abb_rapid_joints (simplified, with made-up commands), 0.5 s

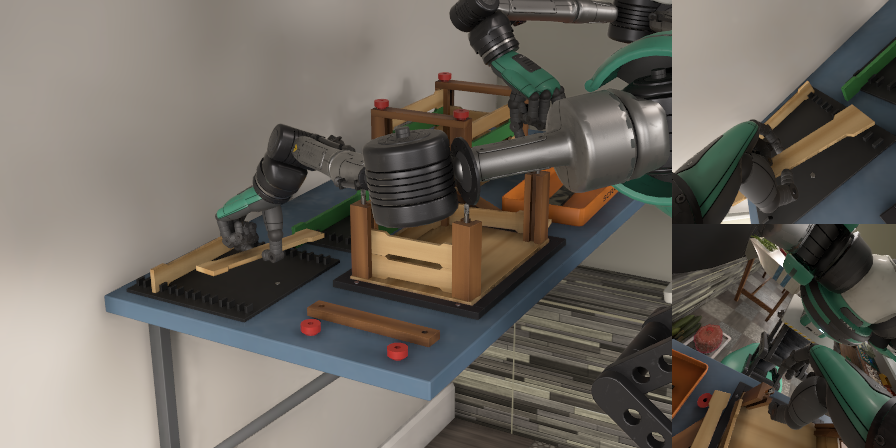R joints 101 44 -82 108 130 -108 -102, 357 -127 182, -1 0 -100, -100 10 1, 42, tips 15 18 124, 23 76 126, 7 76 125, -10 40 66, -21 39 59. L joints 91 48 -90 86 61 -51 40, 652 213 45, 0 0 -100, -99 14 0, 13, tips 18 -27 106, 18 -65 108, 6 -45 63, -10 -43 56, -22 -42 51. Torso joints 193. Base. Camera -284 1435 667, 51 -79 -35, -84 -54 -3
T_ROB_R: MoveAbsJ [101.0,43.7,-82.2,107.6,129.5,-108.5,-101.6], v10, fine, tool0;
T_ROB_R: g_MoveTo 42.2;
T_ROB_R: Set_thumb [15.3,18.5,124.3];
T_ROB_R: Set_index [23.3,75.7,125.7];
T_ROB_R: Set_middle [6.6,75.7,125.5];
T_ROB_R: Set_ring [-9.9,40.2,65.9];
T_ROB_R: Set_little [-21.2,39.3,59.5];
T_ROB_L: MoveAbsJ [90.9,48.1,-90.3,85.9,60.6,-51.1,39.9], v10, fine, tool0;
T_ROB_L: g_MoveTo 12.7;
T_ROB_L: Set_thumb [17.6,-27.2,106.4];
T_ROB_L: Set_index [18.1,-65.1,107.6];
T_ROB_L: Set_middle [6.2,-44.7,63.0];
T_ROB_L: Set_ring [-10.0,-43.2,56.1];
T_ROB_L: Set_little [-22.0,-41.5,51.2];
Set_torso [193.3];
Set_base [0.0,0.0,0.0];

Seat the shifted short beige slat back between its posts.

T_ROB_R: MoveAbsJ [98.1,53.9,-80.6,106.8,130.0,-92.4,-81.7], v100, fine, tool0;
T_ROB_R: g_MoveTo 42.6;
T_ROB_R: Set_thumb [15.4,18.6,124.3];
T_ROB_R: Set_index [23.4,76.0,125.6];
T_ROB_R: Set_middle [6.5,76.1,125.4];
T_ROB_R: Set_little [-20.8,39.3,59.3];
T_ROB_L: MoveAbsJ [90.9,48.0,-90.4,85.8,60.6,-51.1,39.9], v10, fine, tool0;
T_ROB_L: g_MoveTo 0.0;
T_ROB_L: Set_thumb [16.9,-29.2,105.7];
T_ROB_L: Set_index [18.9,-59.5,105.2];
T_ROB_L: Set_middle [6.2,-44.7,62.9];
T_ROB_L: Set_ring [-10.2,-43.0,55.8];
T_ROB_L: Set_little [-21.4,-41.7,51.9];
